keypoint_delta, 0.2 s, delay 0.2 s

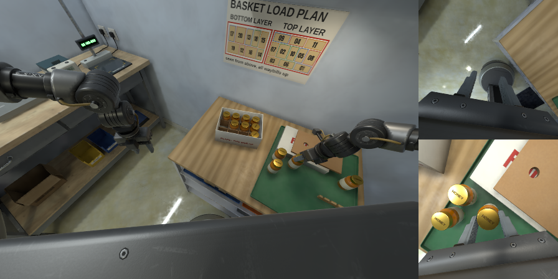R 453 617 320, -8 97 25, 95 0 30, 45. L -271 503 298, 0 100 0, 100 0 8, 50. Base. Head -5 55. Camera 723, 0 82 57, 100 0 0

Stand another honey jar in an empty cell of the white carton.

R489417508509500502487500497 L499500499 B500500500
